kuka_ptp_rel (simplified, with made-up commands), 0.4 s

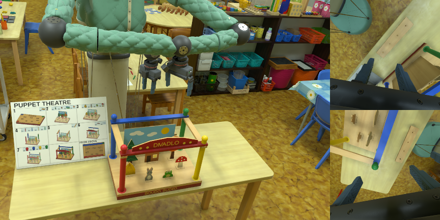R joints 78 16 -89 97 -98 83 140, 704 154 379, -5 11 -99, -86 -51 -1, 110. L joints 69 41 -96 128 64 -84 25, 522 76 282, 0 0 -100, 90 43 0, 51. Torso joints 911. Camera 1790 -391 1006, -77 35 -53, 35 93 11

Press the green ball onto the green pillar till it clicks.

R: PTP_REL {A1 0.61, A2 5.24, A3 0.61, A4 6.41, A5 0.80, A6 1.10, A7 1.18}
R: GRIP(109.8)
L: PTP_REL {A1 3.91, A2 7.95, A3 2.96, A4 7.71, A5 5.65, A6 -2.42, A7 -1.51}
L: GRIP(90.5)
